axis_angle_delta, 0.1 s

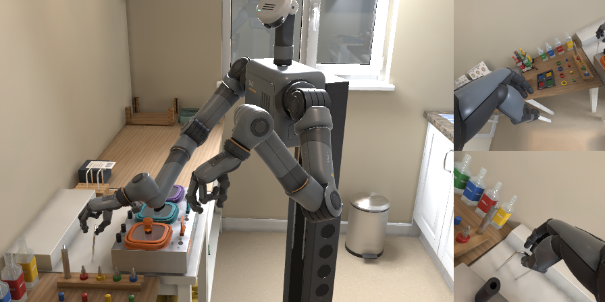R 701 -14 970, 38 -9 -92, 89 -21 39, 18, tips 16 29 124, 25 64 124, 6 64 124, -13 40 67. L 455 436 1240, 0 -1 -100, -100 -1 0, 36, tips 17 -20 124, 26 -73 124, 6 -73 124, -13 -40 67. Base. Camera 778 1390 1767, -33 -87 -36, -93 36 1

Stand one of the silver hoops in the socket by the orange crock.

right position: 0.0 -0.1 0.1; rotation: 0.06 0.01 1.00 1.5; gripper: 1.8; thumb: 0.0 0.0 0.0; index: 0.0 0.0 0.0; middle: 0.0 0.0 0.0; ring: 0.0 0.0 0.0
left position: 0.0 0.0 0.0; gripper: 3.7; thumb: 0.0 0.0 0.0; index: 0.0 0.0 0.0; middle: 0.0 -0.1 0.0; ring: 0.0 0.0 0.0
base: 0.0 0.0 0.0
